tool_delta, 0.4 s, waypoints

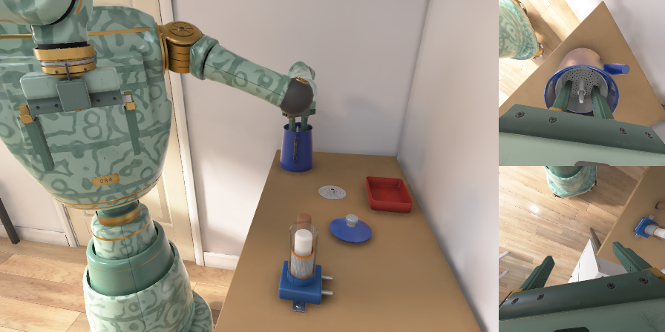R -240 181 422, 0 100 0, 91 0 41, 110. L 164 396 1052, -1 100 0, 91 1 41, 36. Base. Camera 521, -1 44 90, 100 3 0

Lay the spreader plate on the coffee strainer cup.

R500500500 L499500475 B500500500
